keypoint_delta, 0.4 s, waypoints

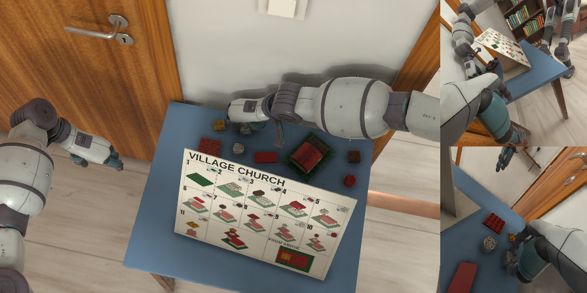R 39 1421 650, 4 99 13, -95 0 30, 10, tips 18 36 152, 31 79 155, 9 54 88. L -355 1354 504, 0 100 0, -99 0 13, 50, tips 21 -10 153, 21 -106 155, 9 -54 93. Base. Camera 1449, -2 93 38, 100 2 0

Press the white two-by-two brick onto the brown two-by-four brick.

R515476494492500503511501498t509530490i497469487m500500493 L500500500505500500496500501t500500500i500500500m500500499 B500500500
